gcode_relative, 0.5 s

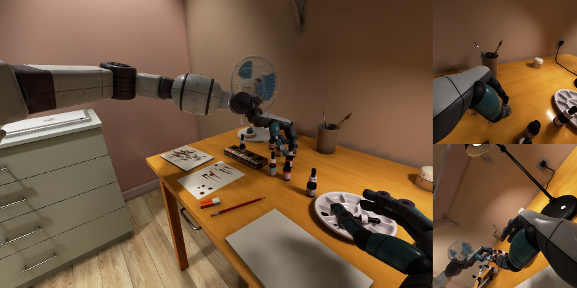R 659 -159 144, 34 94 -1, 94 -34 1, 46, tips 22 24 153, 34 91 154, 9 91 154. L 893 154 69, -10 -58 -81, -99 16 0, 4, tips 21 -40 153, 24 -74 155, 9 -54 89. Base. Camera 306 -256 410, 50 77 -40, 82 -57 -7

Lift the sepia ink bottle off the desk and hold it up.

T1 G91 G1 X0.0 Y0.0 Z0.0 A0.0 B0.0 C0.0 S46.4
T2 G91 G1 X-3.4 Y-2.9 Z47.9 A-0.1 B0.0 C-0.4 S0.0
T2 M100 (thumb) 0.8 -1.9 -0.3
T2 M100 (index) 0.5 1.8 -0.8
T2 M100 (middle) 0.0 0.4 -6.1
